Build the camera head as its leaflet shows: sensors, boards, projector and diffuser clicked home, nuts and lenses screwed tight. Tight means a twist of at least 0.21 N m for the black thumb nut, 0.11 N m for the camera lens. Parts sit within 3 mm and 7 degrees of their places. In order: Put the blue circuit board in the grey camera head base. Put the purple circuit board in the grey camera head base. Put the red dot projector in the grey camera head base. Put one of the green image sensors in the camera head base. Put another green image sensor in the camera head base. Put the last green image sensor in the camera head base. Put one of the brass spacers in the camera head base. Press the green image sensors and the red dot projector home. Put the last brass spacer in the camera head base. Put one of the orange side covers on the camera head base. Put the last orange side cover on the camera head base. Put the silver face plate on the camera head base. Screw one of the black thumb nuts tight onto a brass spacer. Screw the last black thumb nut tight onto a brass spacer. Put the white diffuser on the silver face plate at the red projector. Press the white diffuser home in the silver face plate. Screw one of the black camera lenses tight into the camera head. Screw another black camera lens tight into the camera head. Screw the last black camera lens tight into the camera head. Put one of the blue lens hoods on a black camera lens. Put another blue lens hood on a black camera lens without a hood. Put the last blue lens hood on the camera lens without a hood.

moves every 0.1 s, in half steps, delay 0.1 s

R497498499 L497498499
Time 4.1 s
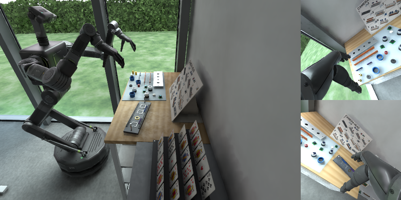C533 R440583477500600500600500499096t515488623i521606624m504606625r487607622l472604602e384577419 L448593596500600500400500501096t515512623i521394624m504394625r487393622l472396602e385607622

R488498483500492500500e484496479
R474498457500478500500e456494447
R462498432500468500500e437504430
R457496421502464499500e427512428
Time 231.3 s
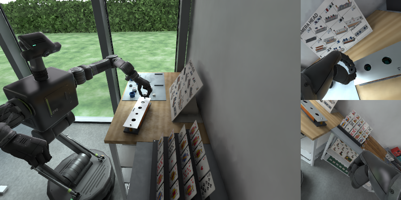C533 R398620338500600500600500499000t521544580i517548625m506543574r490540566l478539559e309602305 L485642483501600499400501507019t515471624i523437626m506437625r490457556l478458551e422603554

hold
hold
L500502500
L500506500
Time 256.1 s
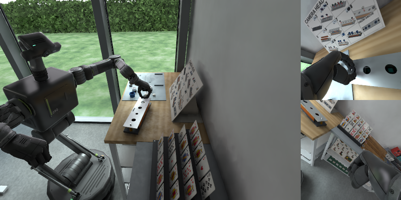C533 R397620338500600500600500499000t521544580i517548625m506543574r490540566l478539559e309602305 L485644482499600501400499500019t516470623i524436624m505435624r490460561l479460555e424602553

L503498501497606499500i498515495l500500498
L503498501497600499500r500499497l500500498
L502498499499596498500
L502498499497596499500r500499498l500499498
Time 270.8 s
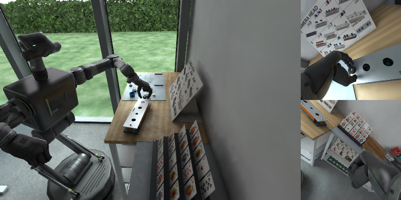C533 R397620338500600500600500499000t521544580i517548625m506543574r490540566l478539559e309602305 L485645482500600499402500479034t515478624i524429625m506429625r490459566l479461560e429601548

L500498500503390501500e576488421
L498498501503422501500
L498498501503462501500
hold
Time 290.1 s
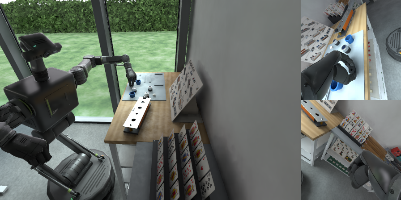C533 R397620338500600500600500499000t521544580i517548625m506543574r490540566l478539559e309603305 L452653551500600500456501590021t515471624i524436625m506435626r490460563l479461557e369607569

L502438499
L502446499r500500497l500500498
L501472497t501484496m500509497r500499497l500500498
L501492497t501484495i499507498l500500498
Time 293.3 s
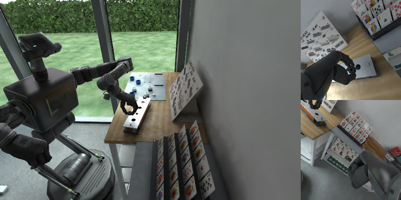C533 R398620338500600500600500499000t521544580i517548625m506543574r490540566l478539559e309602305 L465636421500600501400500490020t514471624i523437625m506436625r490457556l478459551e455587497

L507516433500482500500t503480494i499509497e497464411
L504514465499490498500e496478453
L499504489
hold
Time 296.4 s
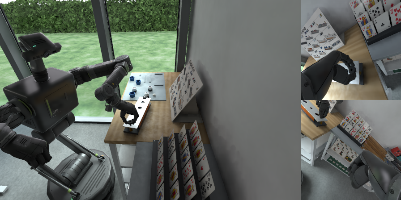C533 R398620338500600501600500499000t521544580i517548625m506543574r490540566l478539559e309602305 L466641412499600500402499481020t515471624i524437625m506436625r490457556l478459551e455584485

L497506503
hold
hold
L498498501
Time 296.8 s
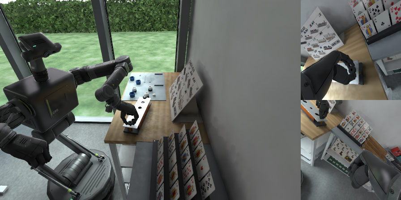C533 R398620338500600501600500499000t521544580i517548625m506543574r490540566l478539559e309602305 L466642412499600500402499481020t515471624i524437625m506436625r490457556l478459551e455585485

hold
L498500501
L498506501
hold
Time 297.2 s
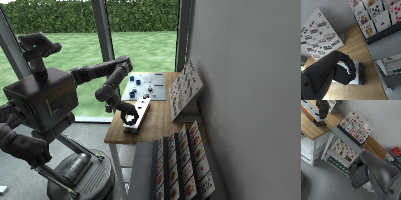C533 R398620338500600501600500499000t521544580i517548625m506543574r490540566l478539559e309602305 L466643412499600500402499481020t515471624i524437625m506436625r490457556l478459551e455585485

L499504503
hold
hold
L498498501500516500500
L498498501500530500500
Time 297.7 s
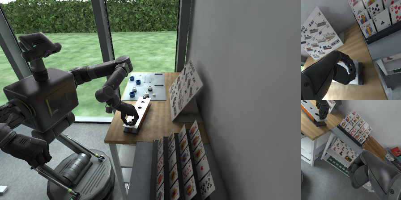C533 R398620338500600501600500499000t521544580i517548625m506543574r490540566l478539559e309602305 L466643412499600501402499482020t515471624i524437625m506436625r490457556l478459551e455586486

L496498502500540500500
L496500502500540500500
L498500501500540500500e497496537
L496498502498540501500
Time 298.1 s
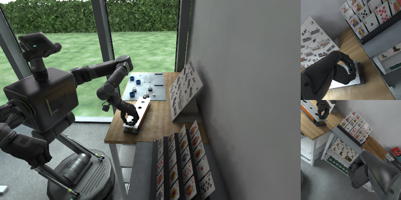C533 R398620338500600501600500499000t521544580i517548625m506543574r490540566l478539559e309602305 L466643412500600501400499508020t515471624i524437625m506436625r490457556l478459551e455586493

L496498502498540501500
L496500502500540500500
L498500501500538500500
L496498502500538500500
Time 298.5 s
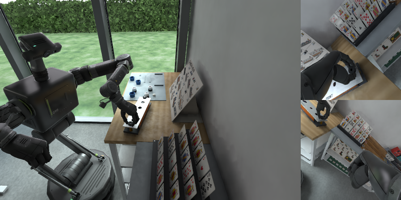C533 R398620338500600501600500499000t521544580i517548625m506543574r490540566l478539559e309602305 L466643412500600501406499535020t515471624i524437625m506436625r490457556l478459551e454587500

L496498502498540501500
L498500501498540501500
L496498502498540501500t504480493m499511496
L496498502500538500500e494504525
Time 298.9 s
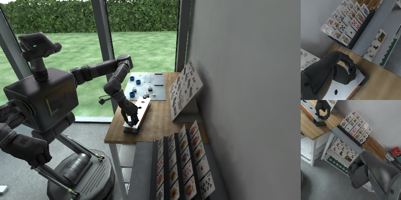C533 R398620338500600501600500499000t521544580i517548625m506543574r490540566l478539559e309602305 L466643412500600501419499559020t515471624i524437625m506436625r490457556l478459551e453589507

L496500502500538500500
L498498501500540500500
L496498502498540501500
L496498502498538501500
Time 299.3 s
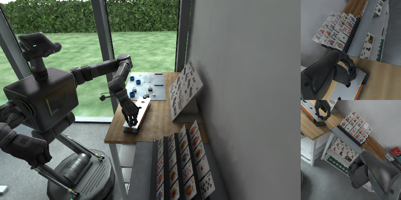C533 R398620338500600500600500499000t521544580i517548625m506543574r490540566l478539559e309602305 L466643413500600501438499579019t516471624i524437625m505436625r490457556l478459551e452591511

L496500502500538500500
L496500502500540500500t501480494
L496498502501540502500e499504503
L496498502501540502500
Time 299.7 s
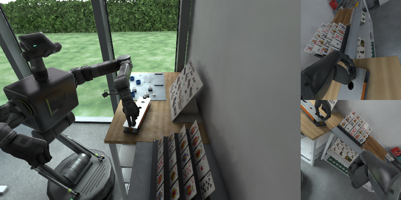C533 R398620338500600500600500499000t521544580i517548625m506543574r490540566l478539559e309602305 L466643413501600501462500592019t516471624i524437625m505436625r490457556l478459551e452592514

L496500502500540500500
L496500502500538500500
L496500502500538500500
L496500502501540502500
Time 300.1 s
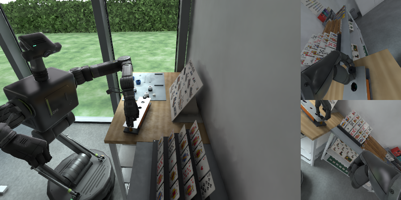C533 R398620338500600500600500499000t521544580i517548625m506543574r490540566l478539559e309602305 L466643413501600501487499599019t515471624i524437625m505436625r490457556l478459551e452595513

L496500502501540502500
L496500502500540500500
L497500503500540500500
L497498503501540502500e507510481
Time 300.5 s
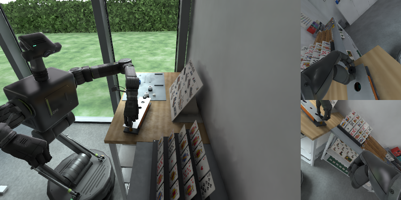C533 R398620338500600500600500499000t521544580i517548625m506543574r490540566l478539559e309602305 L466643413501600500515499599019t515471624i524438625m505437625r490457556l478459551e453599511

L497500503501538502500
L497500503500538500500
L497500503500540500500
L496500502500540500500
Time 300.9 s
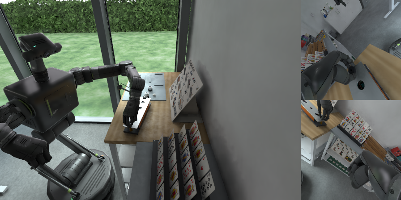C533 R398620338500600501600500499000t521544580i517548625m506543574r490540566l478539559e309602305 L466643413501600500541500591019t515471624i524438625m505437625r490457556l478459551e455601506

L497500503500538500500
L497500503500540500500
L499500503503540501500e507500462
L499500503503538501500
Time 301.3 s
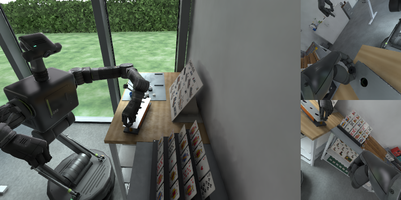C533 R398620338500600500600500499000t521544580i517548625m506543574r490540566l478539559e309602305 L466643413501600499564500577019t515471624i524438625m505437625r490457556l478459551e456603500

L497500503502540499500t501479493m501509497
L497500503500540500500
L499500503500538500500
L497500503500540500500
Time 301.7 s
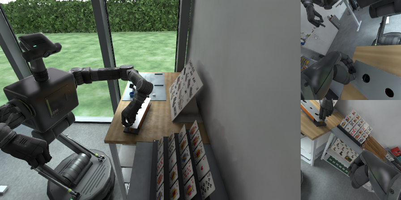C533 R398620338500600500600500499000t521544580i517548625m506543574r490540566l478539559e309602305 L466643413501600500582500557020t515471624i524438625m506436625r490457556l478459551e457603492

L497500503502540499500e501494460
L497500503502540499500
L499498503502538499500
L499500503500538500500
